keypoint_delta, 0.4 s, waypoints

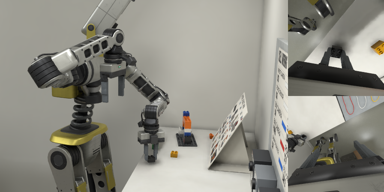R -106 317 1458, 0 100 0, -41 0 -91, 110. L 38 661 1755, 0 100 1, 95 0 32, 31. Base. Camera 687, 0 21 98, 100 -1 0

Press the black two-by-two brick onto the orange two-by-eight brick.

R500500500 L569420612489501493508500508 B500500500
